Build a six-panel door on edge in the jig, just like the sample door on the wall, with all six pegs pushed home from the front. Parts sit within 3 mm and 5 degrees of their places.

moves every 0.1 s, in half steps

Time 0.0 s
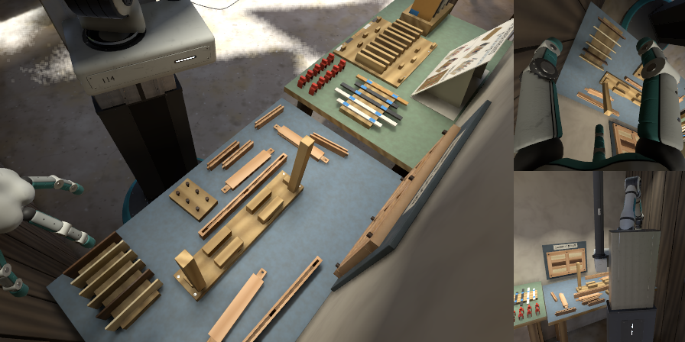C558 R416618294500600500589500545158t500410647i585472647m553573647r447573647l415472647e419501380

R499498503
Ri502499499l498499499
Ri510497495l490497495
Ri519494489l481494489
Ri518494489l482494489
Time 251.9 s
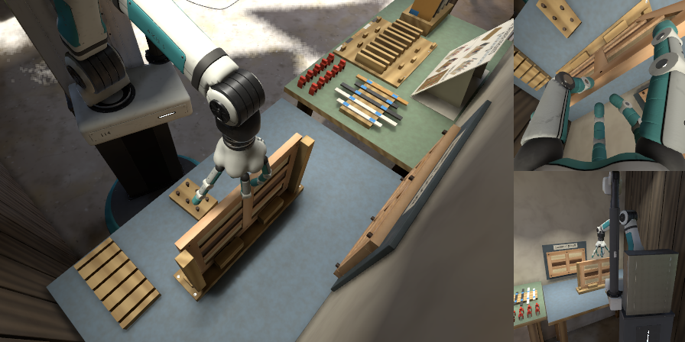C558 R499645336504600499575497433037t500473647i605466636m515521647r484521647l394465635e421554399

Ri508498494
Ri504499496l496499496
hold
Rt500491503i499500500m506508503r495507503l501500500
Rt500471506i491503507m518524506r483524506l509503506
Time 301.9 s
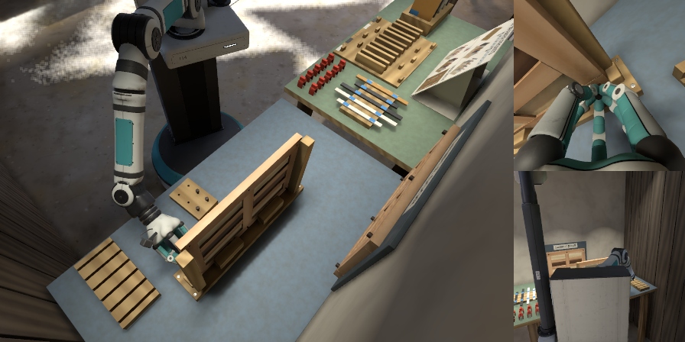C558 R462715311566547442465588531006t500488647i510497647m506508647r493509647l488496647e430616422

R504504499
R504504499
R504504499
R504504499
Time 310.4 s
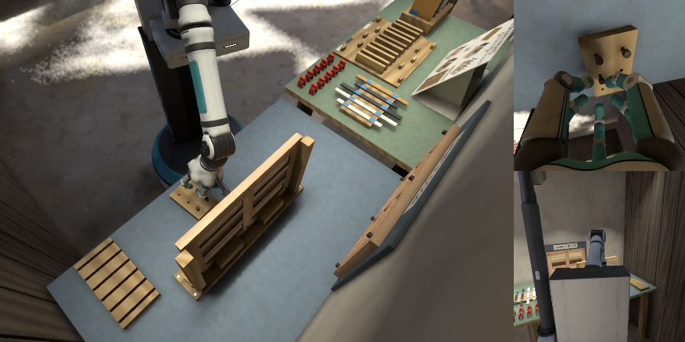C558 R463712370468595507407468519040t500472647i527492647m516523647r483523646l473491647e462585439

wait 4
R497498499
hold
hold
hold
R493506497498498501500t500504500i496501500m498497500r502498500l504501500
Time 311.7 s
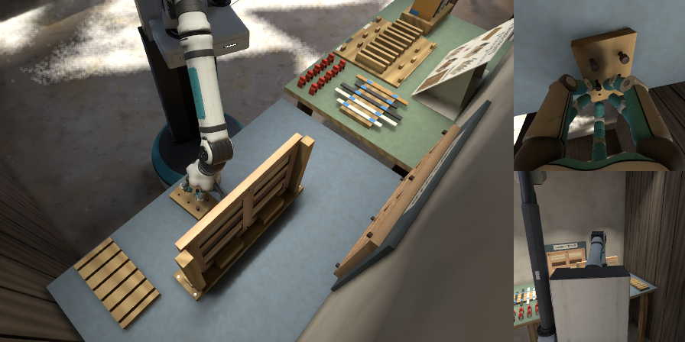C558 R461716369468594506407467519029t500478647i521493647m514519647r486519647l479493647e461588437

R496518498t500505500i494502500m497495500r503496500l506502500
R498514501t500506500i494502499m497495500r503496500l506502499
R499508503t500506500i494502499m496495500r503496500l506502499
R499504503t500506500i494502500m496495500r503496500l506502500
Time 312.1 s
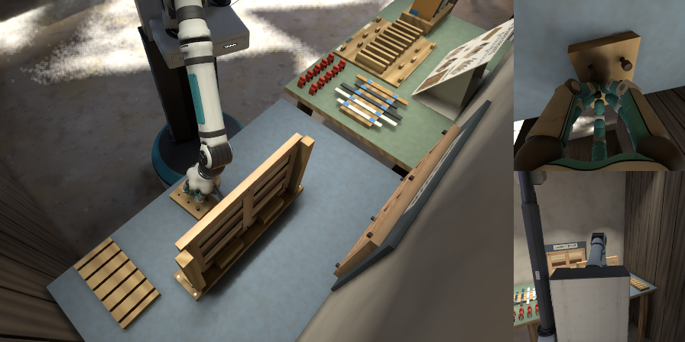C558 R461720368468594506407467519017t500485647i514496647m510513647r490514647l486495647e461590435

Rt500506500i495501500m496495500r503496500l505501500
Rt500506500i495501500m496495500r503495500l505502500
Rt500501499i498500499m499499499r502497500l501500499
Rt500505496i493502496m495493495r504495496l508502495
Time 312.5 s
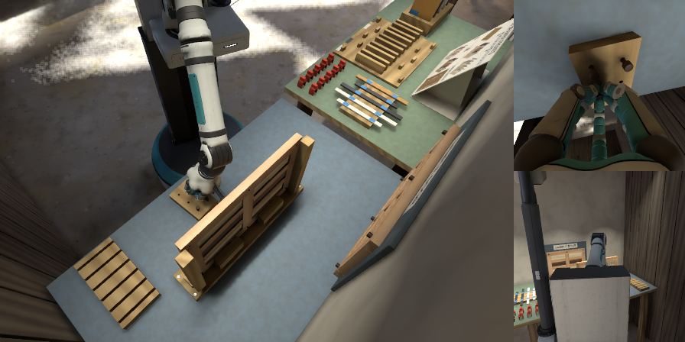C558 R461720368468594506407467519011t500489648i511497648m508511649r491512648l488497648e461590435

R498500501499500498500t500510494i487504492m491488491r508490492l514504492
R496496501497500492500t500513492i484505489m489485488r510487489l517505489
R496492501497500485500t500512493m490486489r509488491
R496484501497500485500i485505490
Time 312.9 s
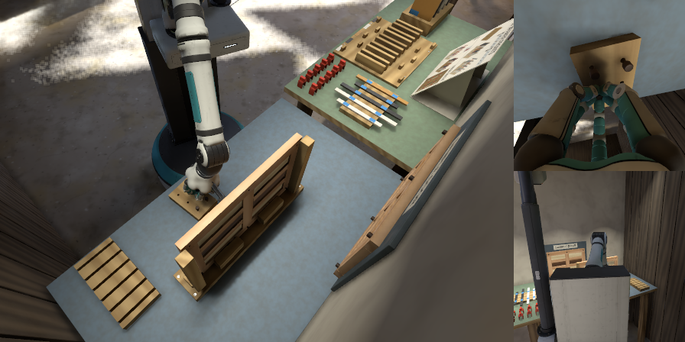C558 R461720368471596505406471519007t500490647i510497646m507510647r492510646l489497647e460588436

R496478501497500488500l516505490
R498470501m490487491
R498462501
R499464503
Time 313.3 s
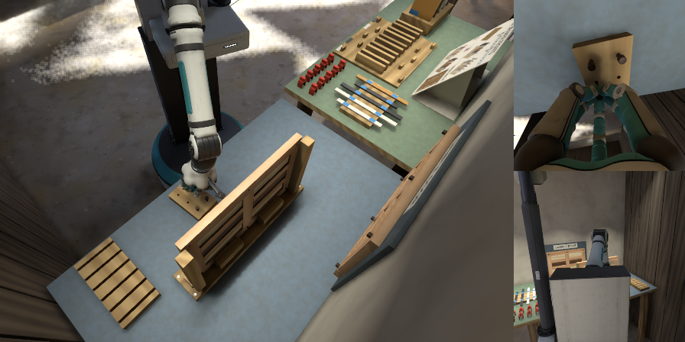C558 R461715368478598503404478520007t500490646i510497646m507510647r492510646l489497647e457583439

R498470501
R498482501502500499500
hold
hold
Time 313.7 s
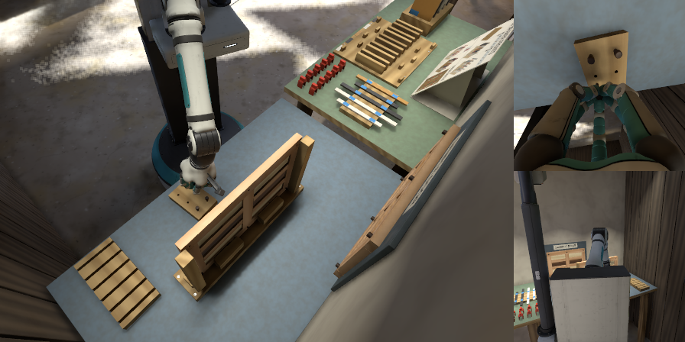C558 R461710368479598504404478519007t500490646i510497646m507510647r492510646l489497647e457581441

hold
hold
R507498510501502494500t500514492i481506487m487483487r512485488l520506486
R516498520506502487500t500515491i480506486m486483486r512484487l522507485
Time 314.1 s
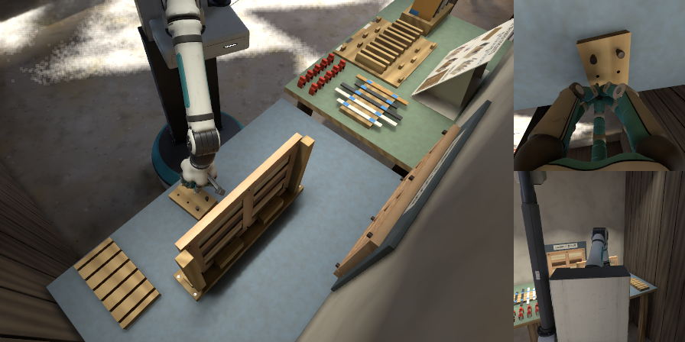C558 R462710370481598505404481520007t500490646i510497646m507509647r492510646l489497647e457581441

R531494535511504473500
R546490546513508462500
R564478549513510451500
R576468545511512442500
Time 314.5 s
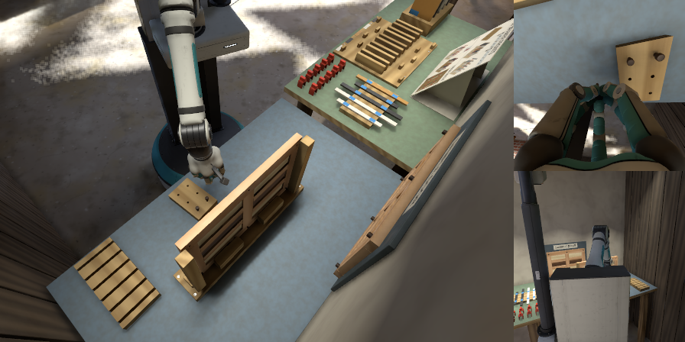C558 R472708378505599513403502524007t500490646i510497646m507509647r492510646l489497647e454577444

R581456530505514439500
R578446515499514438500
R571434498490516439500
R563426482484520441500
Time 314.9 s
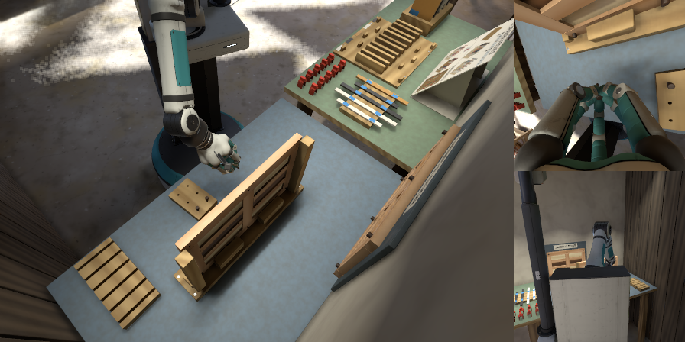C558 R492695380552585507418547533007t500490646i510497646m507509647r492510646l490497647e450572448

R549420469479524444500
R535416459474526447500
R519414449470528452500
R503414443468532459500
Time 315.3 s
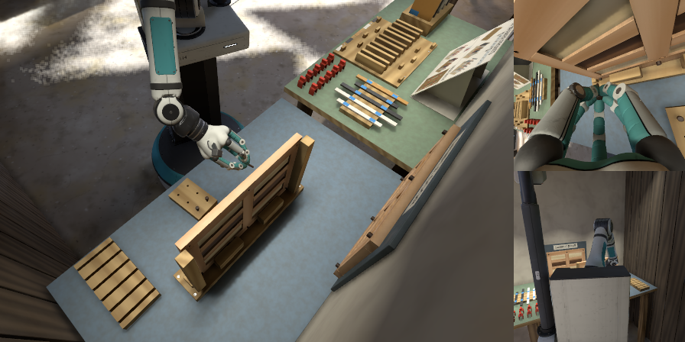C558 R499677370577561480447578534007t500490646i510497646m507509647r492510646l490497647e446567454

R486416440467536465500
R473420441468536471500
R463430445470536477500
R461442449473534482500
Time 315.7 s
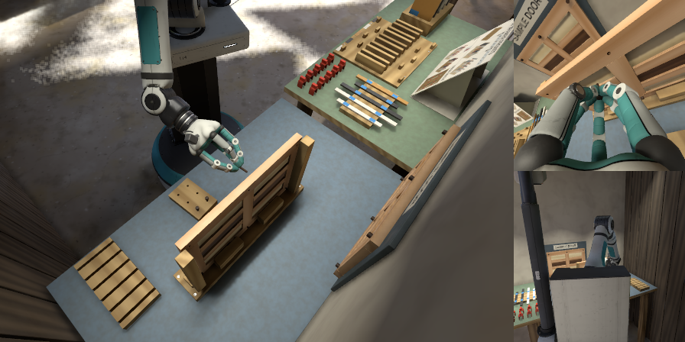C558 R494662358578540452469592526007t500490646i510497646m507509647r492510646l490497647e443564459

R469462458478528488500
R479482468486520493500
R492496481492510496500
R501502490
